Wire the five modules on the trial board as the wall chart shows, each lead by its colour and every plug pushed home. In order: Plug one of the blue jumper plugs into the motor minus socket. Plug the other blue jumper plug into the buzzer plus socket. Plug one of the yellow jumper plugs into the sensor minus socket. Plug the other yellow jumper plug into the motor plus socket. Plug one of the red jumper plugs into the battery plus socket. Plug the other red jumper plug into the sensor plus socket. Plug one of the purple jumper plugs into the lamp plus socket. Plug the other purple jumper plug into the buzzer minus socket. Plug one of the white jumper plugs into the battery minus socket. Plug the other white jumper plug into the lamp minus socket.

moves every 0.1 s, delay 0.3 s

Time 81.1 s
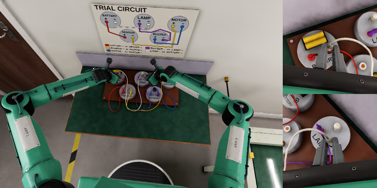C565 R506744391448577537558500581011e598678307 L462742396537577552581500441011e373667313

L501504491
L500502488
L499500490
R500500499
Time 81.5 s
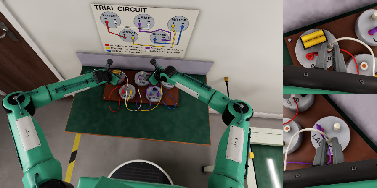C565 R506744391448577537558500581011e598678307 L462744395537577552581500441011e373669313

R500502499 L501498502
R500503499 L502498507e509496507
R501503499 L502498508
L501498505
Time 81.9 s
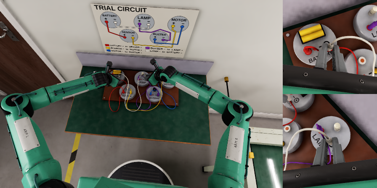C565 R506744391448577537558500581011e598678307 L462744393537577552581500441011e372669312

R501500499 L501498502
R500499499
hold
hold
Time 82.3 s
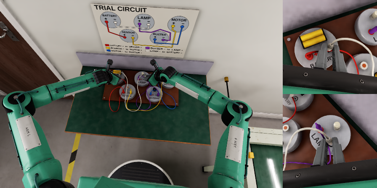C565 R506745391448577537558500581011e598679307 L462744396537577552581500441011e374668313

L500493499
L499488497
L499490493
L500499489
L500507491
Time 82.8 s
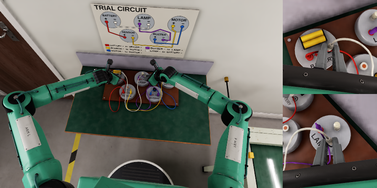C565 R506745391448577537558500581011e598679307 L462742396537577552581500441011e373667313

L500510497
L504507505
L509502512
L511500515
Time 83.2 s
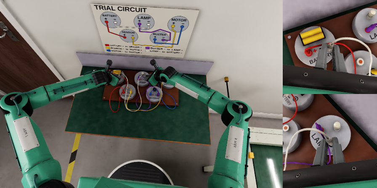C565 R506745391448577537558500581011e598679307 L462743393537577552581500441011e372668312

L510499514
L502498504
L494497494e495497497
L490497490e493497496
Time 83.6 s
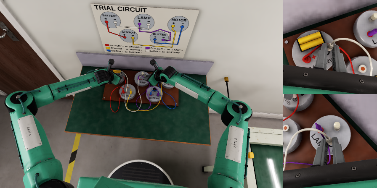C565 R506745391448577537558500581011e598679307 L465745399537577552581500441011e378669316

L492498490e494499496
L496499494e497500498
Re497499502
hold
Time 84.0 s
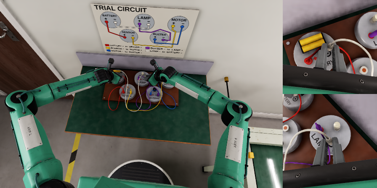C565 R506745391448577537558500581011e598679307 L463744397537577552581500441011e374668314

hold
hold
hold
R501501499 L500500499
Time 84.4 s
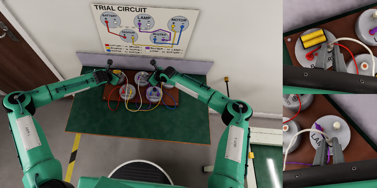C565 R506745391448577537558500581011e598678307 L462744396537577552581500441011e374668314

R501503499 L500502499
R501505499 L501504499
R500505499 L501504499
R500505499 L501504499
R500504499 L500504499
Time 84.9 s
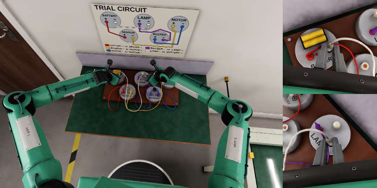C565 R506746391448577537558500581011e598679307 L462745396537577552581500441011e374668314

R501505499 L500505499
R501506499 L500506499
R501507499 L500506499
R500507499 L500507499
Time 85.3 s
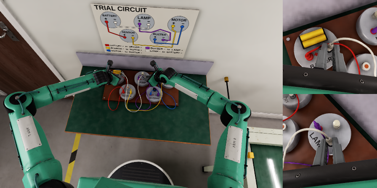C565 R506748391448577537558500581011e597680307 L462746396538576552581500441011e374669314

R500508499 L500509499499500500500
R501510499 L500510499
R501512499 L501511499
R501512499 L501510499
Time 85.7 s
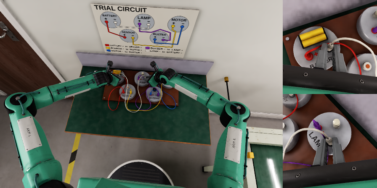C565 R506749391447576538558500581011e597682307 L462747396538576553581501441011e374670314

hold
hold
R500504499 L500504499
R500499499 L500499499
